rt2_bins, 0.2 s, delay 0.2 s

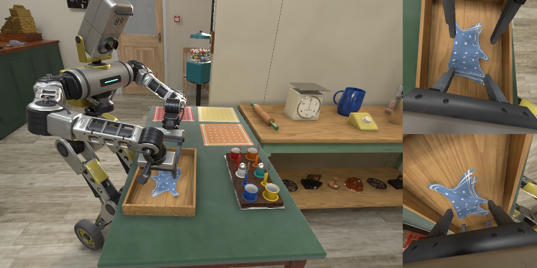R 522 -200 55, -17 41 -90, -92 -38 0, 81. L 485 -114 53, 14 -43 -89, -96 -30 -1, 67. Base. Camera 907 -696 543, -38 80 -46, 89 45 4

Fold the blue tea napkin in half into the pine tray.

0 125 136 125 127 128 128 75 129 125 126 128 128 128 99 128 128 128
